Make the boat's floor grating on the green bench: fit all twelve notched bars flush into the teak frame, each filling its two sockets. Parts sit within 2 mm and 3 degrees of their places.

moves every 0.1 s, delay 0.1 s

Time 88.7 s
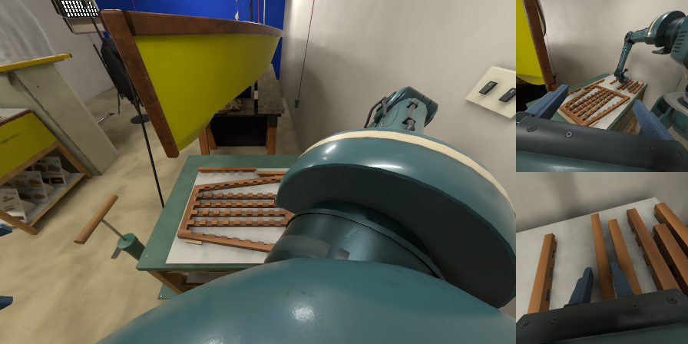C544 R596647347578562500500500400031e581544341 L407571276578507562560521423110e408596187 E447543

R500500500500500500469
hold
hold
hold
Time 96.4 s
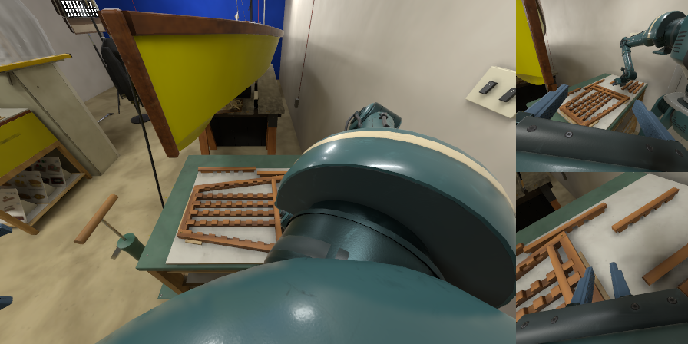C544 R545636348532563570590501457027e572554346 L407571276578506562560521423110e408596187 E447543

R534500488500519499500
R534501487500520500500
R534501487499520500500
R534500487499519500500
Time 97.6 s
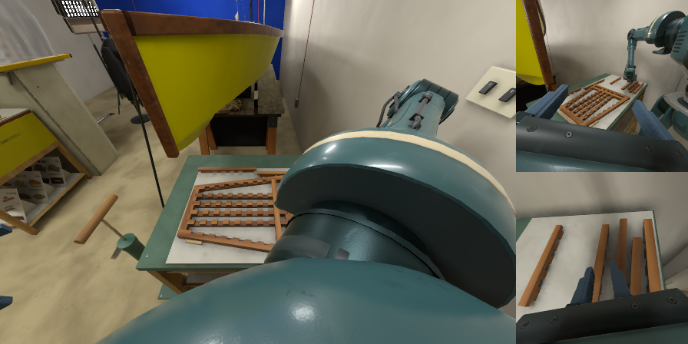C544 R590637330574565517522500403027e586537337 L407571276578507562560521423110e408596187 E447543

R528501487500517500500
R522504489500514500500
R515507493500509500500
R507509497500504500500
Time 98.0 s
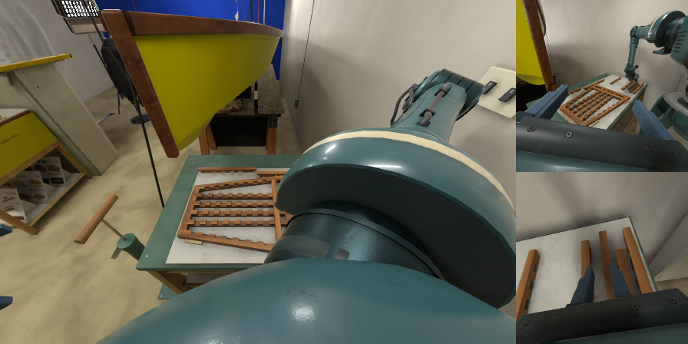C544 R600638326576565502503500400027e588534334 L407571276578507562560521423110e408596187 E447543

R502509499
R500506500
R500502500499500500500
hold
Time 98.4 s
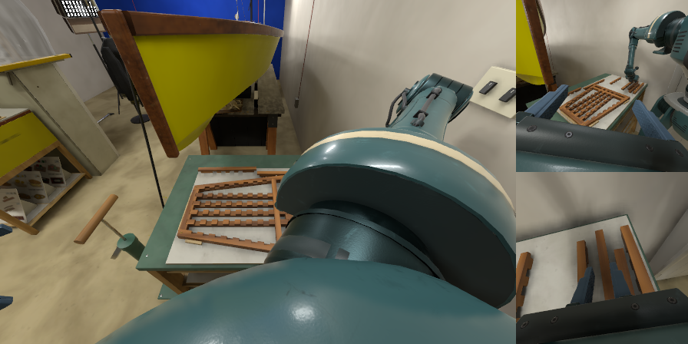C544 R601641325576565501501500400027e587536336 L407571276578507562560521423110e408596187 E447543

hold
R500502500507500500500
R500504499513500501500
R500505498515500501500
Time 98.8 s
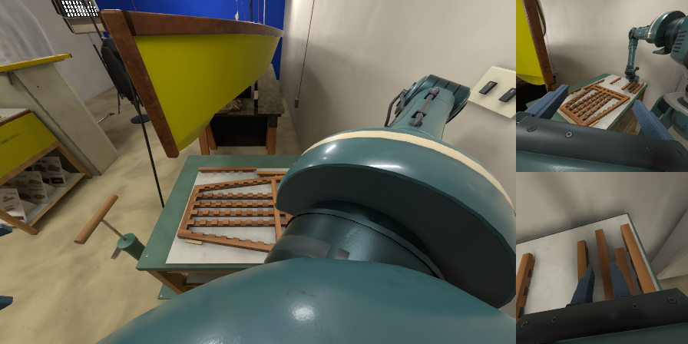C544 R601641325576565505501506400027e587537336 L407571276578507562560521423110e408596187 E447543

R499506498514500500500
R499507499509500500500
R500505500
R501504500
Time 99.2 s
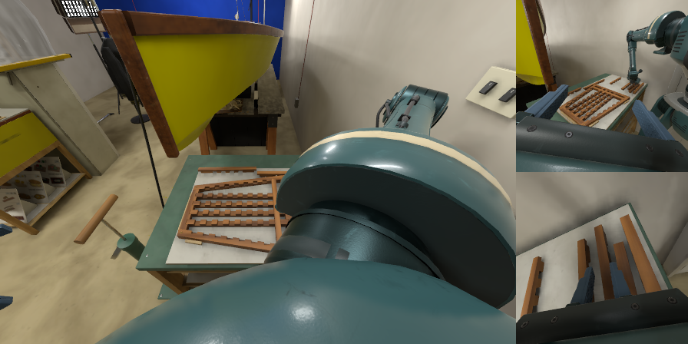C544 R601644325576564515501523403027e584541339 L407571276578507562560521423110e408596187 E447543

R500503500
hold
R500500500
hold
R500501500499500500500
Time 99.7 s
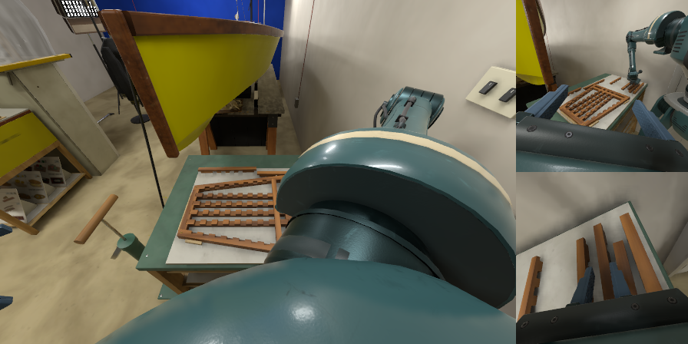C544 R601645325576564515501522403027e583542340 L407571276578507562560521423110e408596187 E447543

R500503500494500500500
R500505501488500500500
R500506502485500500500
R500506501486500500500
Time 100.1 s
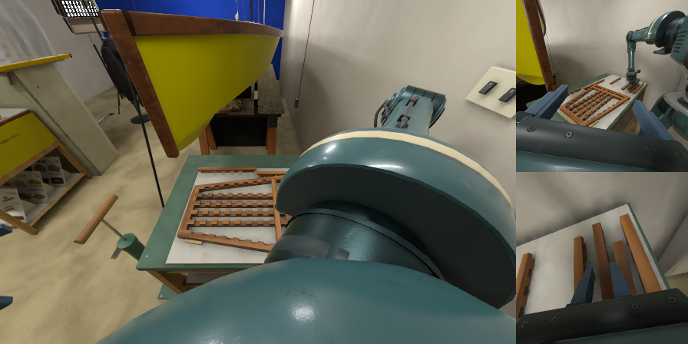C544 R601646325576565507501511401027e583542339 L407571276578507562560521423110e408596187 E447543

R499504501491500500500
hold
hold
R500500500500500500473
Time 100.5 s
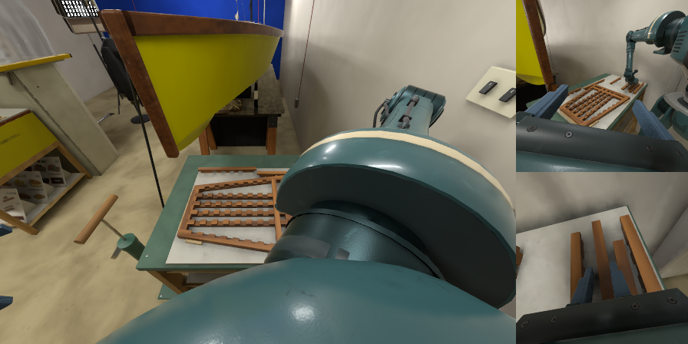C544 R601648325576565500500500400027e583542339 L407571276578507562560521423110e408596187 E447543

hold
hold
hold
R500499500
R501494500
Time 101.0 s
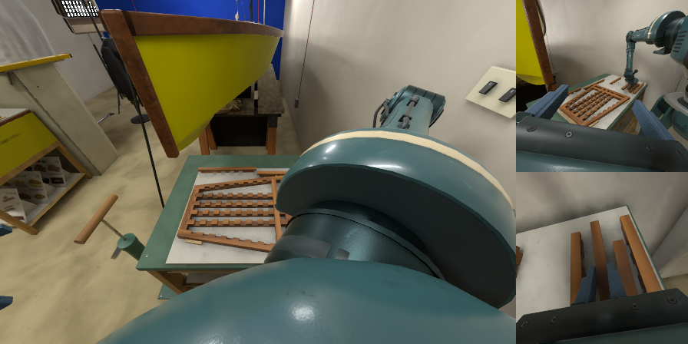C544 R601648325576565500500500400019e583542339 L407571276578507562560521423110e408596187 E447543

R500488500e503489497 Le500500501
R496478500500498500500
R490470502500496499500
R474475507500491500500
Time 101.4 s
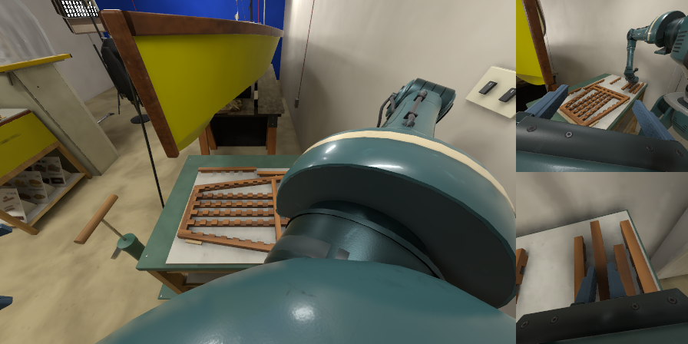C544 R600643325576565501501500400019e585537338 L407571276578507562560521423110e408596187 E447543

R460486511499486500500
R449494513499482499500
R445498514499480499500
R444500514499480499500
